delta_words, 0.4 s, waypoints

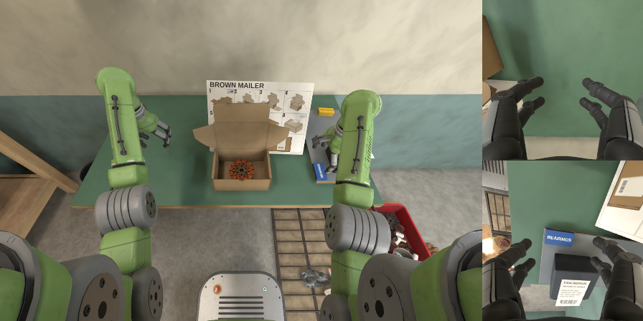R 311 570 422, 2 99 10, -21 -9 97, 95, tips 18 -56 147, 18 55 147, -18 56 147, -18 -55 147. L -311 527 465, 0 99 14, -100 0 -1, 60, tips 18 38 147, 18 -38 146, -18 -38 146, -18 37 146. Base. Head 0 54. Camera 695, 0 81 58, 100 0 0

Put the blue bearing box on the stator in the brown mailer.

R right 12 down 2 away 4 tipaway 1 cw 12 tipleft 1 open 1t500500500i500500500m500500500r500500500 L right 1 near 1 open 1t500500500i500500500m500500500r500501500 B500500500
